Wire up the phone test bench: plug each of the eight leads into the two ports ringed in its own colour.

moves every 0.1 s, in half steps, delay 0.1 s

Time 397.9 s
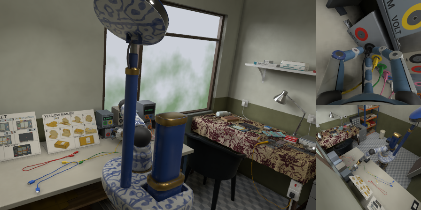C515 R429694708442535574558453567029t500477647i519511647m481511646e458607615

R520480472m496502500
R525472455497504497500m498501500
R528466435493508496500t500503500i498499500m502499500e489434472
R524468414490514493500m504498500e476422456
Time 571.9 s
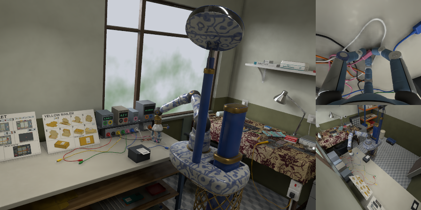C515 R517702709504600494464496407015t500486646i515509645m488507646e579597691

R500502500t500505498i496497499
R500500500m506497497
R500496500
R500490500
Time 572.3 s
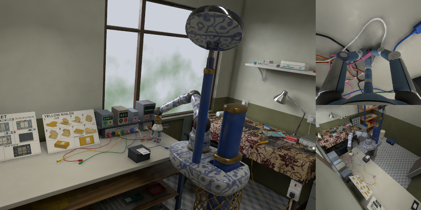C515 R517701709504600494464496407014t500486646i514509645m488507646e579597691

R500482500500496500500t500503499i498499500m504497498
R500478500500490500500m503497499
R501484501500482500500
R501492501500474500500m503496498e508506503
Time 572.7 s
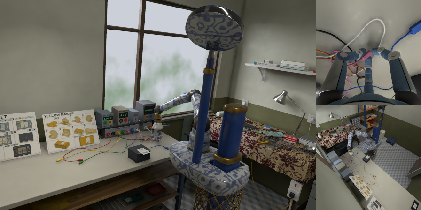C515 R517698709505600495469496405014t500486646i515509646m488507646e580595690

R501498501501468501500i498499499
R503500500501464501500i499499499m503497498
R500498500500462500500t500503499
R500498500500462500500i499499500
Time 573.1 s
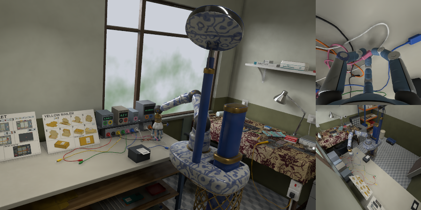C515 R517697710505600496493497400014t500486646i514509646m487507646e582596690

R503500500500464500500
R503500500500464500500
R501500501499464501500
R501500501499462501500
